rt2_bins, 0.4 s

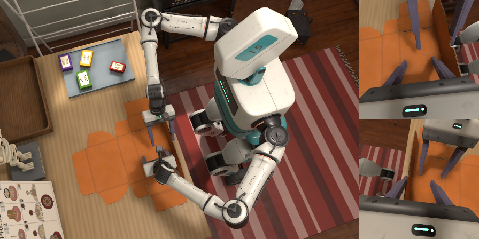R 414 39 56, 4 50 -87, 100 -1 4, 79. L 466 87 19, 1 -53 -85, -100 -1 0, 85. Base. Camera 547 502 1588, -14 -32 -93, -95 32 4

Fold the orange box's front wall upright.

0 105 140 111 129 138 127 226 128 128 128 128 128 128 85 128 128 128
